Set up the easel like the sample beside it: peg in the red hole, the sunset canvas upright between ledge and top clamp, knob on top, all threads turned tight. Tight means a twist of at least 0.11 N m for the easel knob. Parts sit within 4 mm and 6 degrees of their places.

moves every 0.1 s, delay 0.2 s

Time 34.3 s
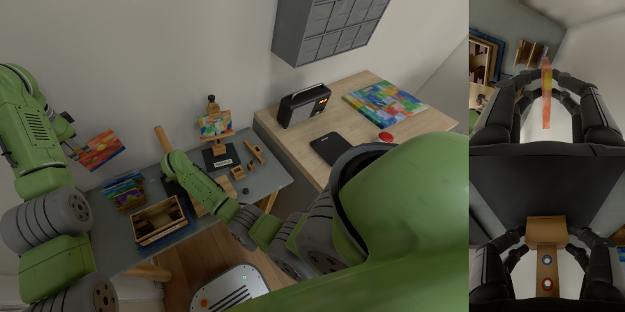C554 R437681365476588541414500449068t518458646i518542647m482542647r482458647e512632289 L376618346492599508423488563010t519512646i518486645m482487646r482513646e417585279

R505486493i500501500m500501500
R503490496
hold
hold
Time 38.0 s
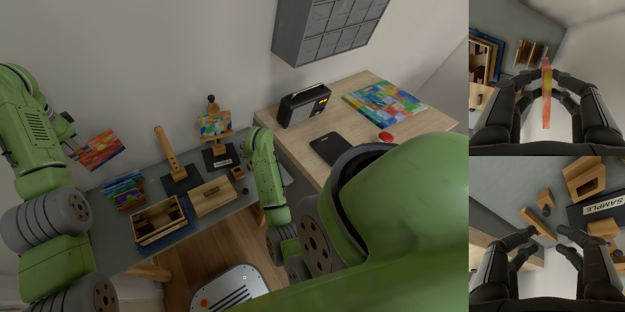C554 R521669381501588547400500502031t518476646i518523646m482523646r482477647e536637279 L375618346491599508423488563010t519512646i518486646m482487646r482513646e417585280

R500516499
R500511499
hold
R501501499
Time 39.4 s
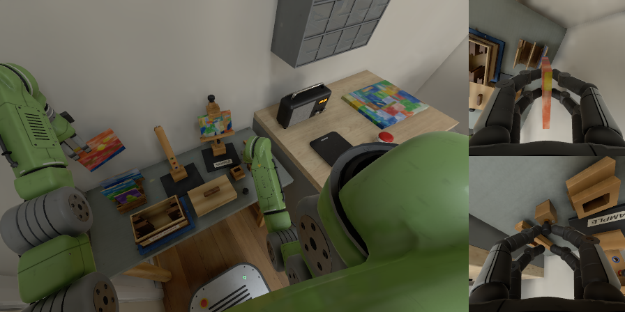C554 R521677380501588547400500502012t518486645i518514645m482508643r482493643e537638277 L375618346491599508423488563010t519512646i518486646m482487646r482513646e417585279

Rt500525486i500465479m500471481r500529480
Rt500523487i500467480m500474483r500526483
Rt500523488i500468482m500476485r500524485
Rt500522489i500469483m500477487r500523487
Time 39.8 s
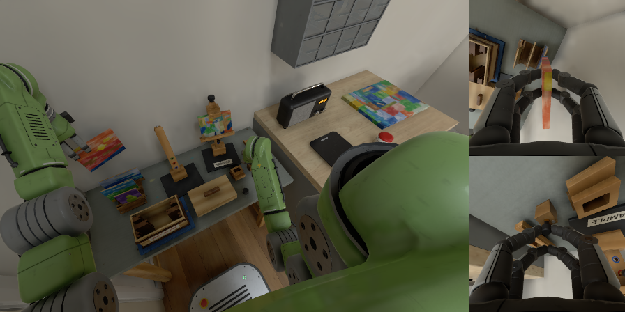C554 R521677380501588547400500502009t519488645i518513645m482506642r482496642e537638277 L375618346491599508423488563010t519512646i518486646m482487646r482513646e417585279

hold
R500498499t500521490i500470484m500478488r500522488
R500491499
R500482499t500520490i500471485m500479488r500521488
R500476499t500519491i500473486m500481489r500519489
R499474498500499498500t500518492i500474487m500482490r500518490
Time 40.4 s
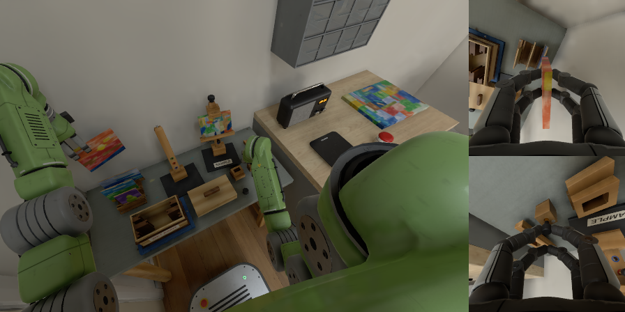C554 R521675380501588547400500502009t519488646i518513645m482506643r482496643e536638277 L375618346491599508423488563010t519512646i518486646m482487646r482513646e417585279

R493478496500492490500t500517492i500475488m500483491r500517491
R487484493500485482500i500476488r500516491
R483490491500481477500t500516493i500477489m500485492r500515492
R482494489500479476500
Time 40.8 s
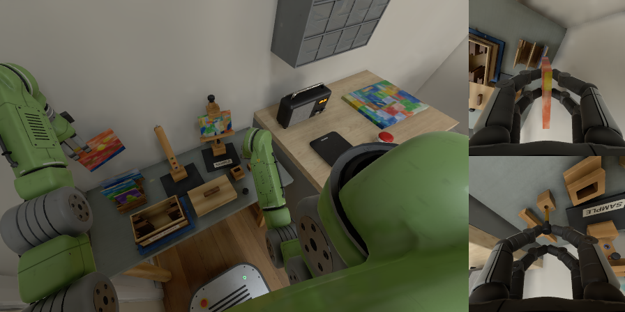C554 R519666379505588548401509495009t519488646i518513645m482506643r482496643e535636279 L375618346491599508423488563010t519512646i518486646m482487646r482513646e417585279

R481497488500478475500t500515493i501478490m500486493r500514493
R481499488499477475500i501479490
R480499488499477476500m500487493r500513493
R480499487498477476500t500514493i501480491
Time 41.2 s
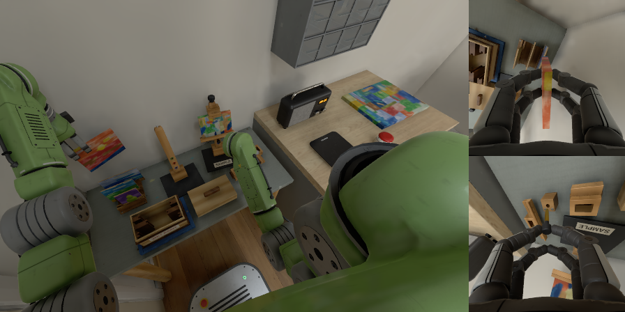C554 R512663375521583552416542466010t519487646i518513645m482506643r482495643e533635277 L375618346491599508423488563010t519512646i518486646m482487646r482513646e417585279

R481500487497477476500t500514494m500488494r500512494
R481500487496476477500i501480491
R481501487496476477500
R481501487496476477500
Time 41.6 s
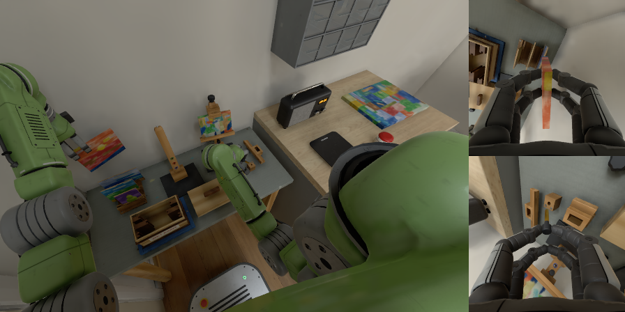C554 R504663371530576557451564441010t519487646i518513646m482506643r482495643e532634276 L375618346491599508423488563010t519512646i518486646m482487646r482513646e417585280

R481502487495476477500
R481502487495476478500t500513494i501481492r500511494
R481502488495476478500i501481492m500489494
R481502488495476478500i501481492
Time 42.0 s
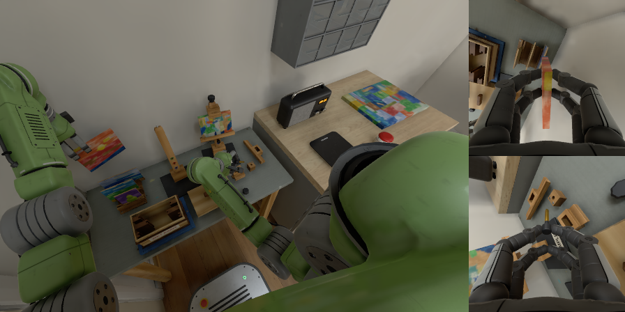C554 R496664366534569564497568427010t519487646i518513646m482506643r482495643e531633274 L375618346491599508423488563010t519512646i518486646m482487646r482513646e417585280

R481502488495476478500i501481492
R481502488495476477500i501481491
R481502489495476477500
R482501490495476478500t500514494i501480491m500488494r500512494
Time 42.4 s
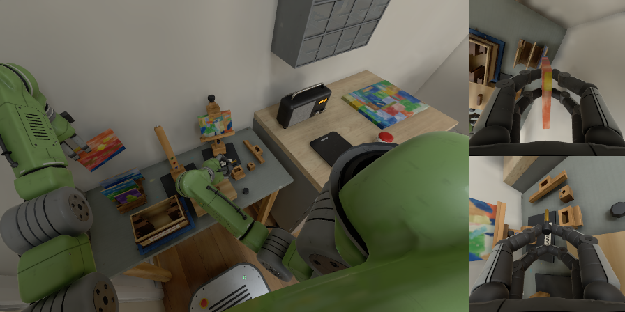C554 R487665361532563571543557430010t519487646i518513646m482506643r482495643e530633273 L375618346491599508423488563010t519512646i518486646m482487646r482513646e417585280

R482502490495476478500
R481502490496476478500
R481502491496476477500
R481501492497476477500i501480491
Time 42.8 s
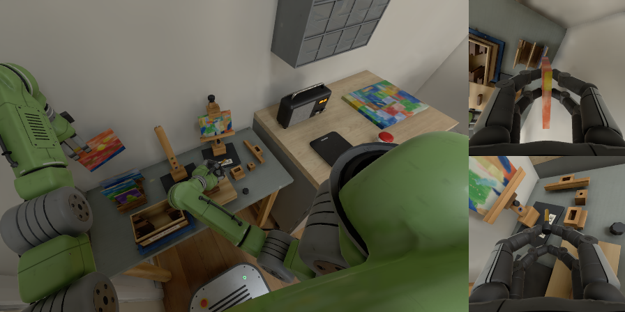C554 R479665357527559576580531448010t519487646i518513646m482506643r482495643e530632272 L375618346491599508423488563010t519512646i518486646m482487646r482513646e417585280

R481501492497476477500i501481491
R482501492498476477500i501481491
R482500493499476477500i501481491
R482500494499476477500i501481491 Lt500480490i501529485
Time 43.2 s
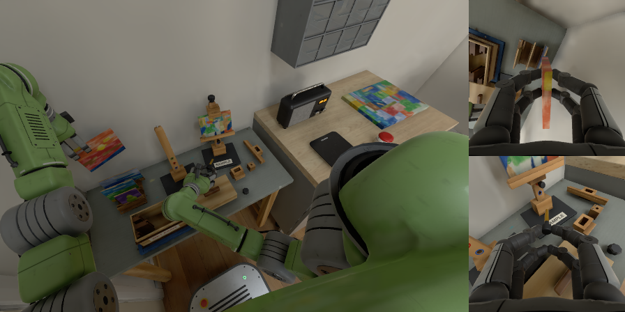C554 R470666354518555582598499479010t519487646i518513646m482506643r482495643e530631271 L375618346491599508423488563010t519512646i518486646m482487646r482513646e417585280

R481500495500476477500i501481492
R481500496501476477500i501481492
R481500496503476477500i501481492
R481499496504476477500i502481492
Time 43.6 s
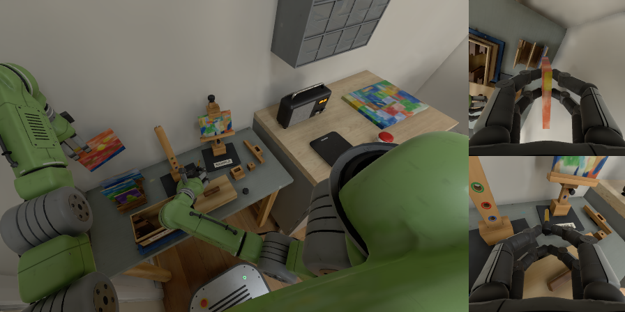C554 R462666352508551586593465512010t519487646i518513646m482506643r482495643e530631271 L375618346491599508423488563010t519512646i518486646m482487646r482513646e417585280

R481499497504477477500t500513494i502481492
R482499498504478477500i502481492m500489495r500511495
R485500498503481481500i502481492
R489499498503486486500i502481492
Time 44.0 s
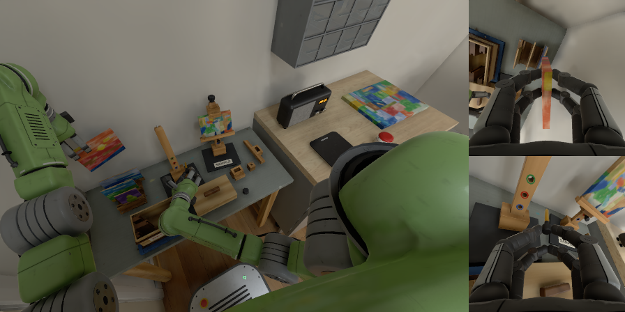C554 R453666351495546589568436537010t519487646i518513646m482506643r482495643e529630270 L375618346491599508423488563010t519512646i518486646m482487646r482513646e417585280

R494499499502492492500i502481491
R498499499501496497500i502481492
Ri502481492
Ri502482492
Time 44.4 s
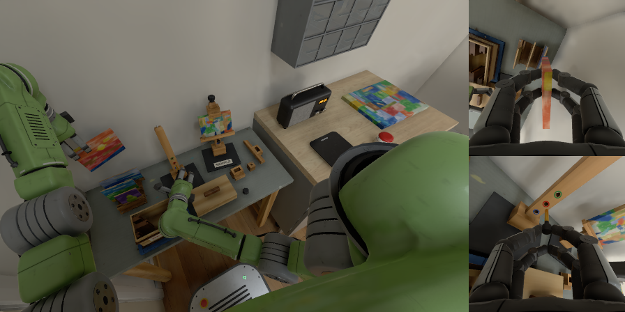C554 R449666351487544589547424545010t519487646i518513646m482506643r482495643e530630270 L375618346491599508423488563010t519512646i518486646m482487646r482513646e417585280

Ri502482492r500510495
Ri502482492
Ri502482492
R500500501i502482492
R499500504i502482492
R498500505i502482492
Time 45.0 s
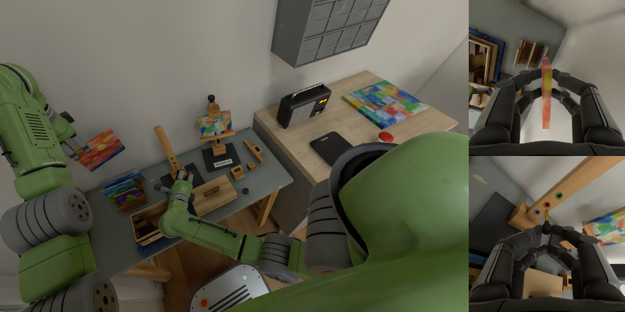C554 R449666351487544589547424545010t519487646i518513646m482506643r482495643e530630270 L375618346492599508423488563010t519512646i518486646m482487646r482513646e417585280

R498500505500500501500i502482492
R498501504i502482492
R498500504i502482492
R498500504i502482492e495495503 Le499501501
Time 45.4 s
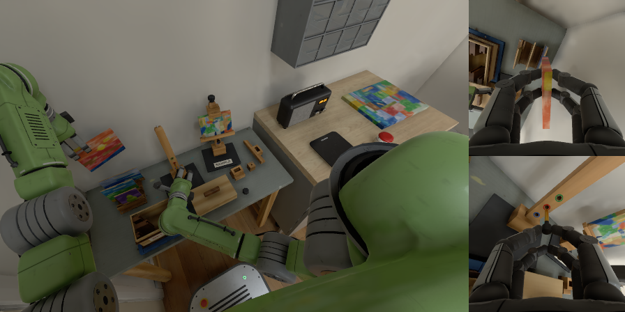C554 R448667353487544589548425545010t519487646i518513646m482506643r482495643e528630271 L375618346491599508423488563010t519512646i518486646m482487646r482513646e417585280

R499500505i502482492
R498500505i502482492
R498501504i502482492
R497500504i502482492
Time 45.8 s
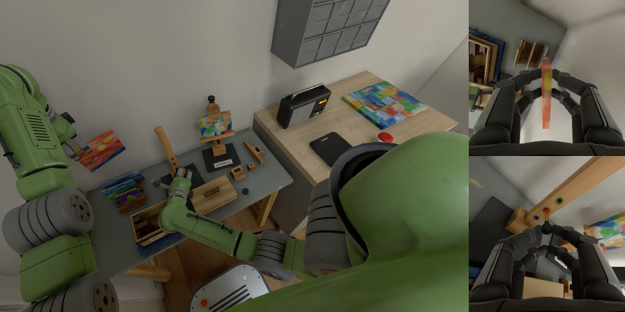C554 R447668355487544589548425545010t519487646i518513646m482506643r482495643e526630272 L375619346491599508423488563010t519512646i518486646m482487646r482513646e417586280

R498500504i502482492
R498500504i502482492
R498500504t499512495i502482492
R498500504i502482492
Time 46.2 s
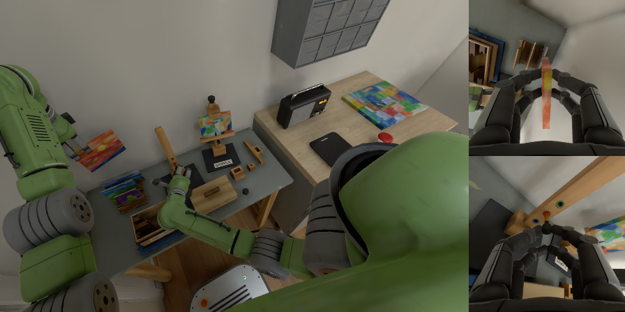C554 R445668357487544589548425545010t519487646i518513646m482506643r482495643e524630273 L375619346491599508423488563010t519512646i518486646m482487646r482513646e417586280

R498500504i502482492
R499500503i502482492
Ri502482492m500490495
Ri502482492
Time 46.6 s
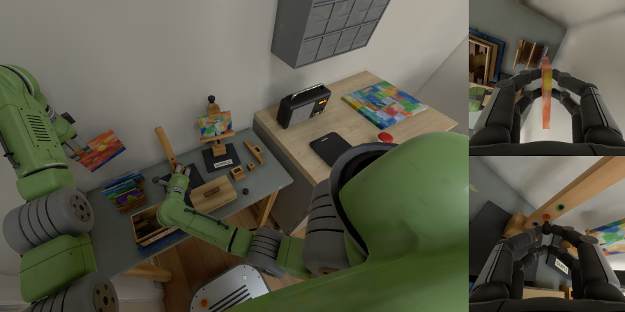C554 R444669359487544589548425545010t518487646i518513646m482506643r482495643e523629274 L375619346491599508423488563010t519512646i518486646m482487646r482513646e417586280

Ri502482492
Rt501511495i502484493m500491496r500509496
Rt500505498i501493497m500496498r500504498
R500500500t500499500i500500501m500501500r500499500
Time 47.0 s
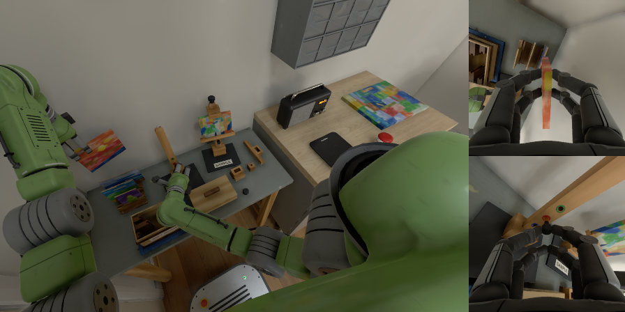C554 R444669359486544589548425545010t518487646i518513646m482507643r482495643e523630274 L375619346491599508423488563010t519512646i518486646m482487646r482513646e417586280

Ri500501500
Rt500499500i500502500m500501500r500498500
Rt500498500i500502499m500502500r500498500
R502499499t500496500i500504500m500504500r500496500
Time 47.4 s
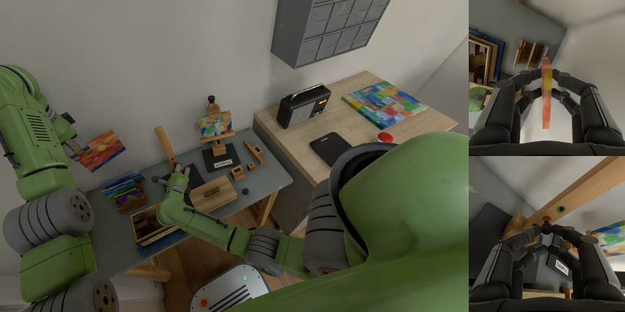C554 R444669360486544589548425545014t518485647i518515646m482508644r482493644e523630274 L375619346492599508423488563010t519512646i518486646m482487646r482513646e417586280

R503498496t500491500i500509500m500512502r500486502
R506497491t500490500i500510500m500515502r500484502
R513495488498501501500i500507500m500513502r500486502
R522493486495503503500r500492501
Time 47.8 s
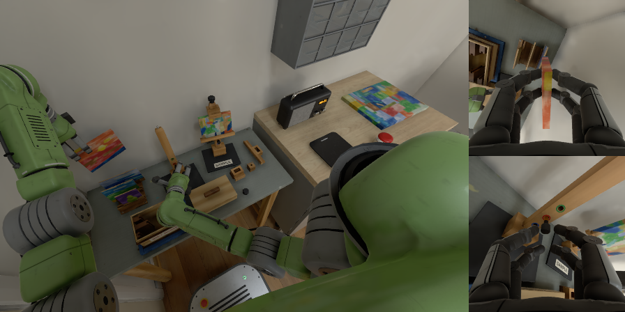C554 R445668358486544589548425545030t518477647i518523646m482518645r482482645e524630273 L375619346492599508423488563010t519512646i518486646m482487646r482513646e417586280

R537491494489507506500m500504501r500496501
R551489506481512509500
R558489517477513510500t501500500 Li501529485m501531481r501473486
R560493522477512509500m500501500r500499500
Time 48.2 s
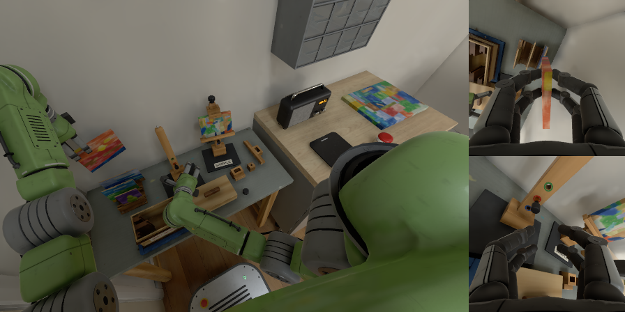C554 R459666356490557582558437551036t518474647i518526646m482526646r482475647e534628270 L375619346492599508423488563010t519512646i518486646m482487646r482513646e417586280

R560498526478511508500
R559502528479511506500
R557504531480510505500
R556506533480509504500
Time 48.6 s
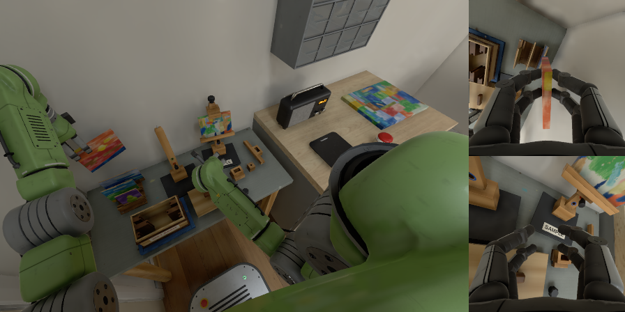C554 R483665366493579561573462557036t519474647i518526646m482526647r482474647e537623269 L375619346491599508423488563010t519512646i518486646m482487646r482513646e417586280

R555507537481508503500
R553509539481507502500
R548511542482507500500
R543512545482506499500
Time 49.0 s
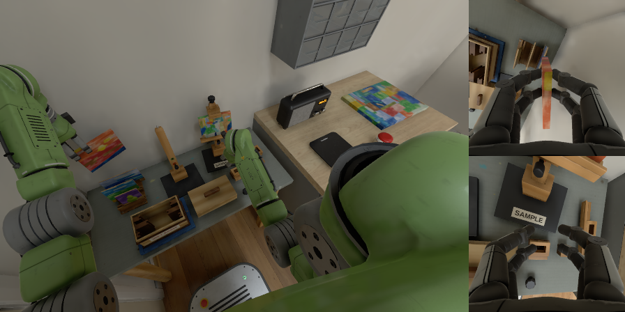C554 R506669380494593537581483557036t519474647i518526646m482526647r482474647e533620284 L375619346491599508423488563010t519512646i518486646m482487646r482513646e417586280

R532511544484505498500
R519509541487504496500
R509507539490503495500
R501505536492503494500
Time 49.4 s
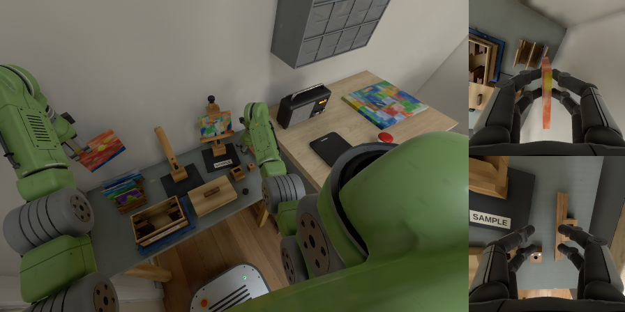C554 R519675397498599514585495553036t519474647i518526646m482526647r482474647e532611312 L375619346491599508423488563010t519512646i518486646m482487646r482513646e417586279

R493504531494502494500
R491502520497501495500e488483535
R494499509e493495516 Le498500502
Re497501504
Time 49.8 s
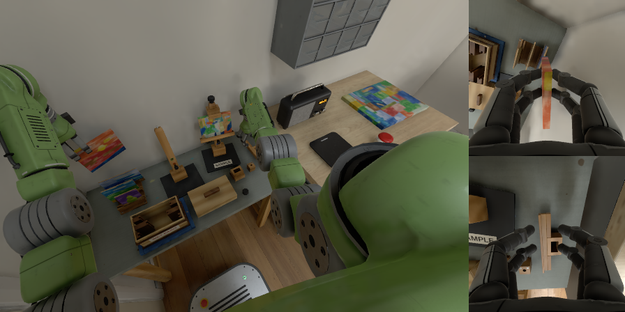C554 R519676410505600503586494551036t519474647i518526646m482526647r482474647e528598333 L376618346491599508423488563010t519512646i518486646m482487646r482513646e417586279

R498497499501500500500
hold
hold
R500499499
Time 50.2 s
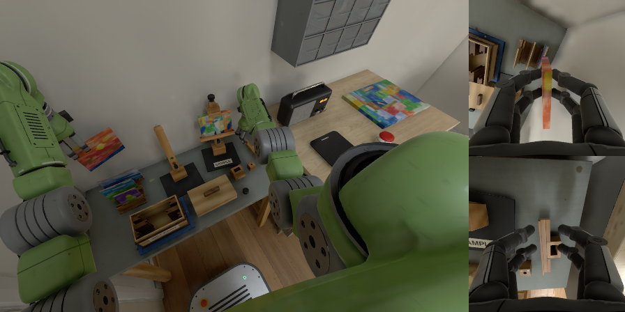C554 R518675411506600503586493551036t519474647i518526646m482526647r482474647e527598334 L376617346491599508423488563010t519512646i518486646m482487646r482513646e417585279

hold
hold
R500498498
hold
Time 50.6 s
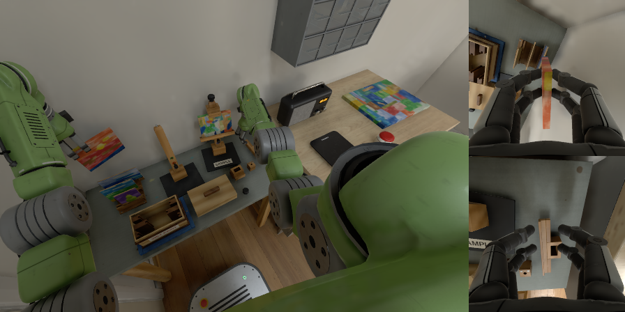C554 R518675411506600503586493551036t519474647i518526646m482526647r482474647e527598333 L376617346491599508423488563010t519512646i518486646m482487646r482513646e417585279

hold
hold
R500509498500499500500
R500518497
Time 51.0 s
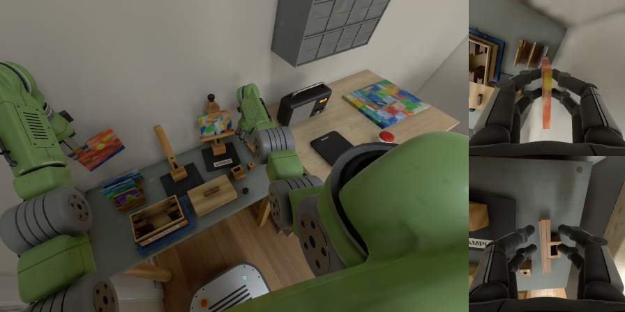C554 R518675411506600503586493551036t519474647i518526646m482526647r482474647e527598334 L375617346491599508423488563010t519512646i518486646m482487646r482513646e417585279

R500521497
R500518498
R500514498501500500500
R501510498
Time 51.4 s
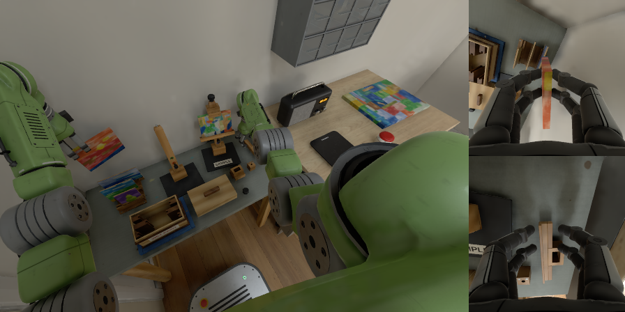C554 R518683411506600503585493552036t519474647i518526646m482526647r482474647e527600335 L375617346491599508423488563010t519512646i518486646m482487646r482513646e417585279

R500504498
Lt499480490i501529484m501531482r501472485
hold
hold
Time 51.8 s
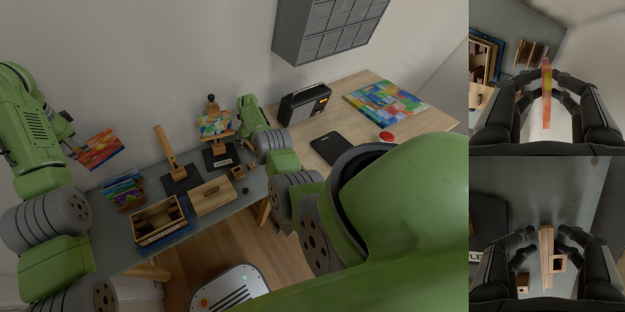C554 R518686411506600503585493552036t519474647i518526646m482526647r482474647e527601335 L375617346491599508423488563010t518512646i518486646m482487646r482513646e417585279

Rt500506500i500495500m500495500r500506500
Rt500511500i500490500m500489500r500511500
Rt500504499i500494499m500494499r500506499
Rt500513495i500481493m500480493r500519493
Rt500504499i500496499m500495499r500505499
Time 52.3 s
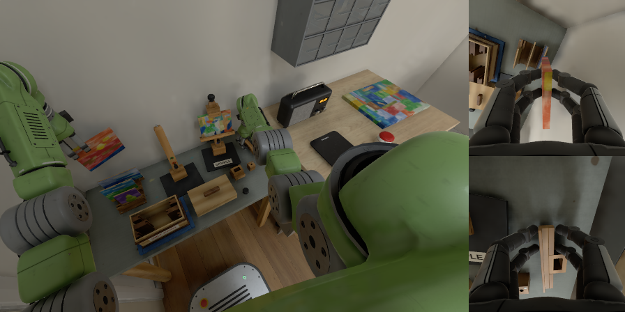C554 R518686411506600503585493552023t519481647i518520646m482520647r482481647e527601335 L375617346491599508423488563010t518512646i518486646m482487646r482513646e417585279

Rt500514496i500483494m500482494r500520493
Rt500524489i500469485m500468484r500533483
Rt500528485i500462478m500461477r500539477
Rt500526486i500463479m500463478r500537478
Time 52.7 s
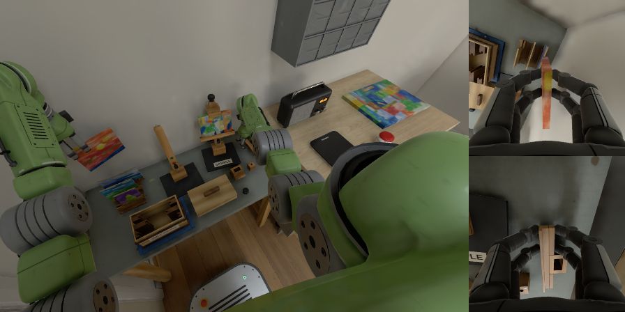C554 R518686411506600503585493552019t519483646i518518646m482518646r482483646e527601335 L375617346491599508423488563010t518512646i518486646m482487646r482513646e417585279

Rt499525488i500464481m500464480r500535480
Rt499524488i500465481m500465480
Rm500465481
Ri500466482r500534481
Rt500523488
Rm500466481
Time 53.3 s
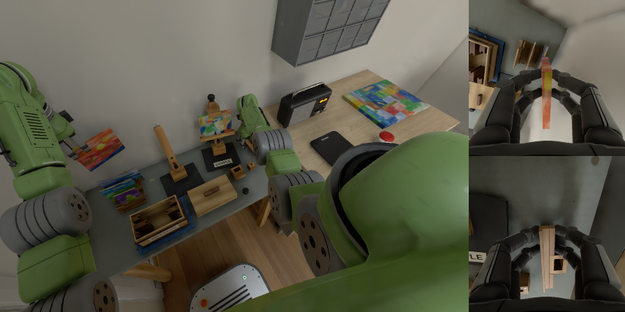C554 R518686411506600504585493552018t518484645i518518645m482517646r482483646e527601335 L375617346491599508423488563010t518512646i518486646m482487646r482513646e417585279

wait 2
R501486497
R502474497500502500500
R507468493502510503500
R513470488503519505500
R517475484504526507500
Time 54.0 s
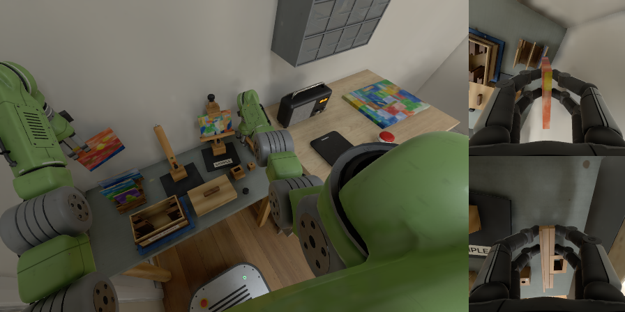C554 R519678410505600505588494547018t518484645i518518645m482517646r482484646e528601331 L376617346491599508423488563010t518512646i518486646m482487646r482513646e417585279

R520480484505530508500
R520483483505532509500
R519483484504532509500
R517482484504531509500
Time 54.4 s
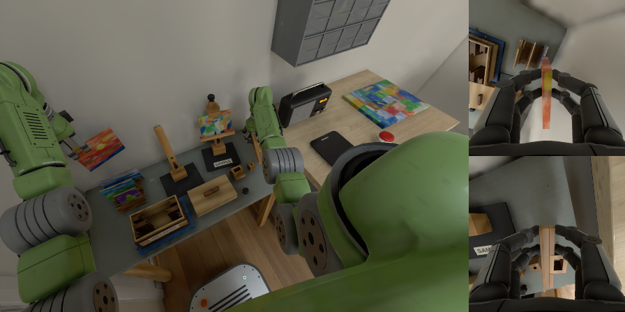C554 R526669404497599512600503508018t518484645i518518645m482517646r482484646e535607319 L375617346491599508423488563010t518512646i518486646m482487646r482513646e417585279

R515481484504531510500
R512479483503531511500
R508477483501530511500
R504475483501530512500
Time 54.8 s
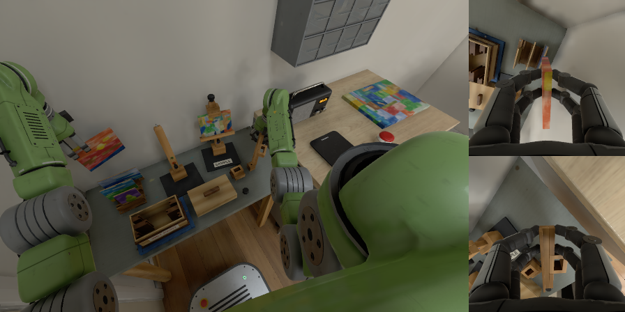C554 R532661398489597521592518464018t518484645i518518645m482517646r482484646e539612308 L375617346491599508423488563010t518512646i518486646m482487646r482513646e417585279

R499474483500530512500
R495473483499530512500
R491472483498530512500
R485470483498530513500
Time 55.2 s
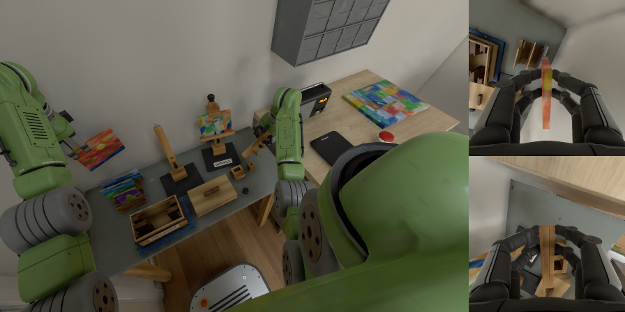C554 R532651392483595528564532430018t518484645i518518645m482517646r482484646e540614300 L375617346491599508423488563010t518512646i518486646m482487646r482513646e417585280

R480470484497530513500
R475470484496529513500
R470470485494529513500
R465470485493529512500
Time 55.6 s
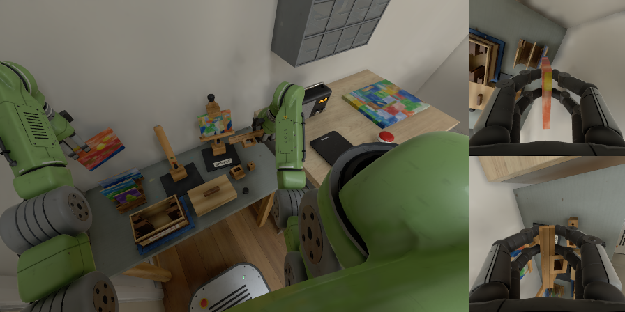C554 R524638386480592533522537410018t518484645i518518645m482517646r482484646e538615295 L375617346491599508423488563010t518512646i518486646m482487646r482513646e417585280

R462470486492530511500
R458472487492530511500
R455473488491530510500
R453475488490530509500
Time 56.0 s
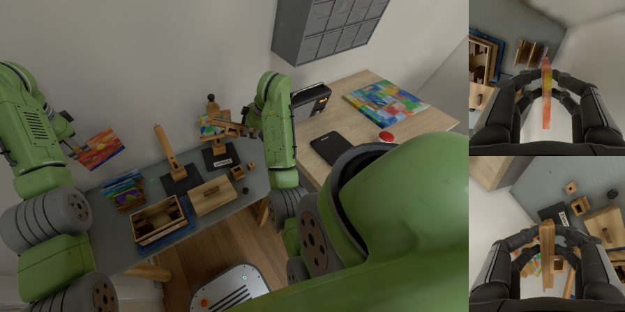C554 R509626380479592533476528407018t518484645i518518645m482517646r482484646e533612296 L375617346491599508423488563010t518512646i518486646m482487646r482513646e417585280

R453476488490530509500
R452478489490530508500
R452480490490530507500
R452483490489530506500
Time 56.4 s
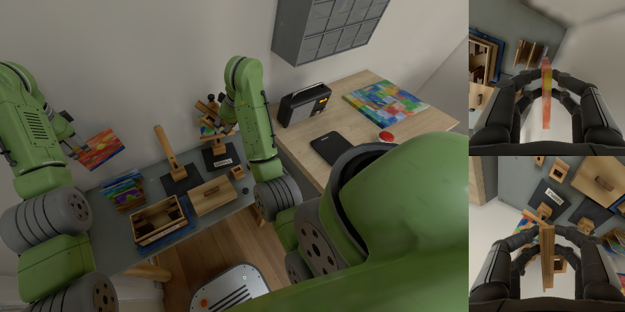C554 R489617376481594529436510424018t518484645i518518645m482517646r482484646e524605301 L375617346491599508423488563010t518512646i518486646m482487646r482513646e417585280

R452485490489530505500
R453487491490530504500
R455488491490530503500
R456490491490531502500
